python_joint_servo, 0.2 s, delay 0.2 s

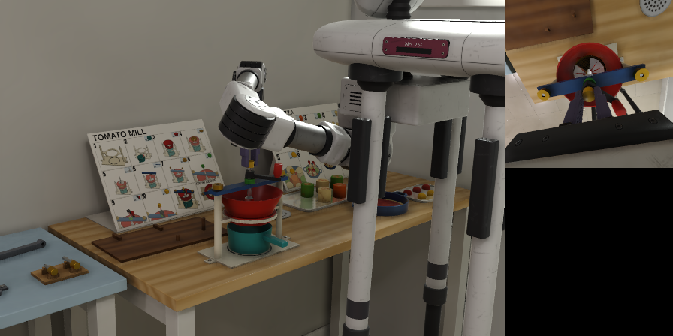R joints -91 104 65 135 63 97 131, 526 99 242, 0 1 -100, -1 -100 -1, 21. Torso joints 686. Base. Camera -654 1184 622, 71 -66 -24, -68 -74 1
arm.servo_j([-1.581, 1.814, 1.140, 2.356, 1.099, 1.690, 2.294])
arm.gripper.move(0.021)
torso.move(0.686)
base.move(0.000, 0.000, 0.000)

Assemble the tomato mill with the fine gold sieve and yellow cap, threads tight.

arm.servo_j([-1.579, 1.806, 1.148, 2.360, 1.110, 1.688, 2.290])
arm.gripper.move(0.000)
